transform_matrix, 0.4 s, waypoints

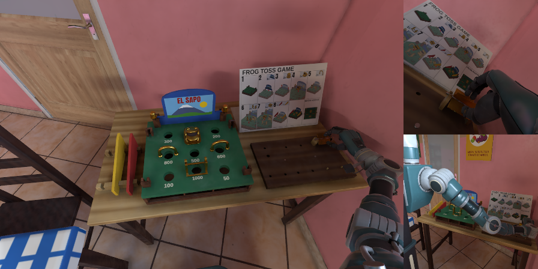R 537 -636 55, 66 2 -75, 75 1 66, 20, tips 15 29 125, 24 64 125, 6 64 125, -10 40 66, -21 39 60. Base. Head -8 50. Camera 129 -17 672, 64 -9 -77, -14 -99 0
matrix: -0.020 0.751 0.660 0.537 1.000 0.009 0.020 -0.636 0.009 0.660 -0.751 0.055; gripper: 0.020; thumb: 0.015 0.029 0.125; index: 0.024 0.064 0.125; middle: 0.006 0.064 0.125; ring: -0.010 0.040 0.066; little: -0.021 0.039 0.060
base: 0.000 0.000 0.000
head: -0.139 0.872

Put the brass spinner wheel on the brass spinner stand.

matrix: -0.022 0.754 0.656 0.538 1.000 0.011 0.020 -0.635 0.008 0.657 -0.754 0.052; gripper: 0.016; thumb: 0.015 0.033 0.125; index: 0.024 0.062 0.125; middle: 0.006 0.061 0.125
